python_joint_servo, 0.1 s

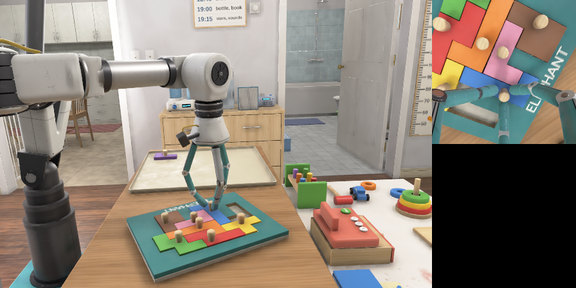R joints 120 71 -106 113 97 -88 -66, 563 -388 42, -1 3 -100, -30 95 4, 20, tips 0 -16 199, 14 8 200, -14 8 200. Torso joints 198. Base. Camera 545 -1063 366, 5 96 -27, 100 -6 -4
arm.servo_j([2.090, 1.232, -1.853, 1.974, 1.700, -1.535, -1.155])
arm.gripper.move(0.020)
arm.move_thumb(0.000, -0.016, 0.199)
arm.move_index(0.014, 0.008, 0.200)
arm.move_middle(-0.014, 0.008, 0.200)
torso.move(0.198)
base.move(0.000, 0.000, 0.000)

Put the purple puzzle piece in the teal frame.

arm.gripper.move(0.028)
arm.move_thumb(0.000, -0.020, 0.200)
arm.move_index(0.018, 0.011, 0.200)
arm.move_middle(-0.018, 0.010, 0.200)
